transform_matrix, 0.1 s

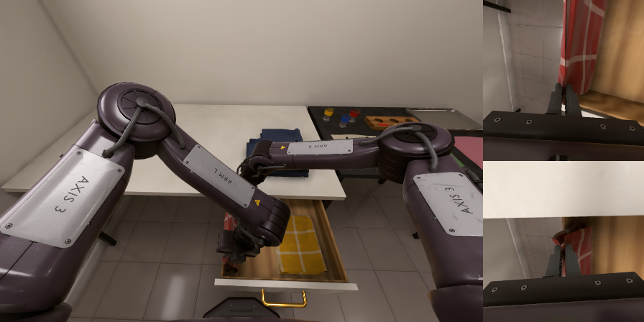R 480 38 813, 1 36 -93, -2 -93 -37, 6. L 305 43 813, 0 36 -93, -2 -93 -36, 5. Base. Head 0 46. Camera 137 0 1406, 69 0 -72, 0 -100 0
right matrix: 1.000 -0.025 0.008 0.480 -0.026 -0.931 0.365 0.038 -0.001 -0.365 -0.931 0.813; gripper: 0.006
left matrix: 1.000 -0.023 0.005 0.305 -0.024 -0.931 0.365 0.043 -0.004 -0.365 -0.931 0.813; gripper: 0.005
base: 0.000 0.000 0.000
head: 0.001 0.799

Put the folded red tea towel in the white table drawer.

right matrix: 1.000 -0.022 0.015 0.480 -0.026 -0.937 0.349 0.029 0.007 -0.350 -0.937 0.809
left matrix: 1.000 -0.024 0.004 0.304 -0.024 -0.937 0.349 0.033 -0.005 -0.349 -0.937 0.809
head: 0.001 0.800
